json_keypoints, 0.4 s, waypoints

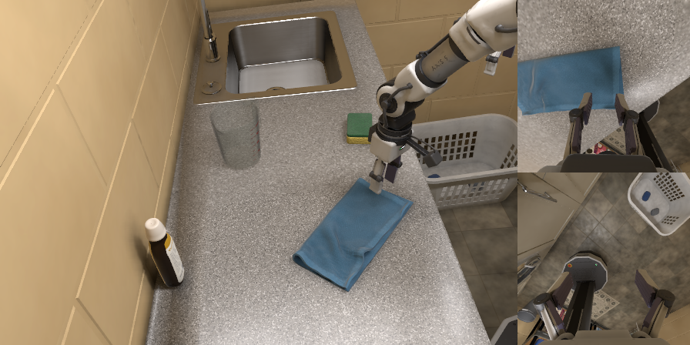R 563 -253 98, 0 0 -100, 0 -100 0, 96. L 569 272 77, 4 6 -100, -10 -99 -7, 38. Camera 215 907 803, 56 -46 -69, -71 -69 -11
{"right": {"points": [563.3, -252.4, 217.7, 563.2, -194.7, 97.6, 562.9, -310.7, 97.8]}, "left": {"points": [564.7, 264.3, 196.9, 566.4, 242.8, 75.4, 572.3, 300.7, 79.2]}}

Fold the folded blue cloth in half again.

{"right": {"points": [563.1, -252.0, 217.8, 563.0, -194.1, 97.8, 562.8, -310.1, 97.8]}, "left": {"points": [577.5, 240.9, 195.3, 579.5, 209.8, 75.4, 575.6, 271.1, 75.2]}}
